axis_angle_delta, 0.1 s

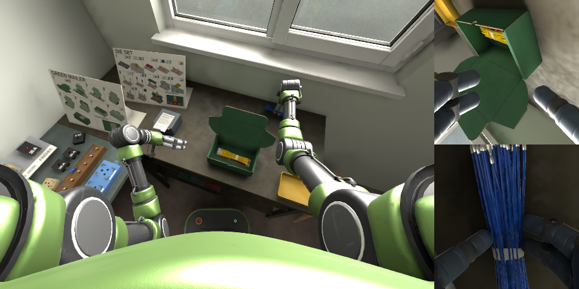R 732 -370 799, -2 0 -100, -87 49 2, 25, tips 0 -22 144, 12 22 146, -12 20 146. L 446 162 916, 8 -85 -53, 63 45 -63, 50, tips 0 34 146, 12 -33 146, -12 -32 146. Base. Head 0 62. Camera 99 0 1557, 47 0 -88, 0 -100 0

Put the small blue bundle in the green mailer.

right position: -6.9 0.6 1.5; rotation: 0.02 0.71 -0.70 1.8; gripper: 1.1; thumb: 0.0 1.0 -0.3; index: 0.0 -0.8 -0.3; middle: 0.0 -0.8 -0.2
left position: 0.0 0.0 0.0; gripper: 4.9; thumb: 0.0 0.0 0.0; index: 0.0 0.0 0.0; middle: 0.0 0.0 0.0
base: 0.0 0.0 0.0
